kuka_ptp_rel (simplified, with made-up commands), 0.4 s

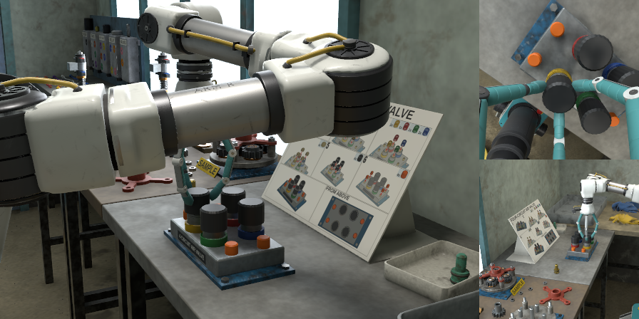R joints 108 21 -76 129 105 -99 -166, 424 50 104, 0 0 -100, 10 -100 0, 39, tips 0 -25 198, 22 13 199, -23 14 199. Torso joints 200. Camera -18 -870 433, 48 84 -25, 87 -50 0

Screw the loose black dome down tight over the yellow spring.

PTP_REL {A1 2.30, A2 0.20, A3 -2.61, A4 0.14, A5 0.34, A6 2.52, A7 34.35}
GRIP(24.4)
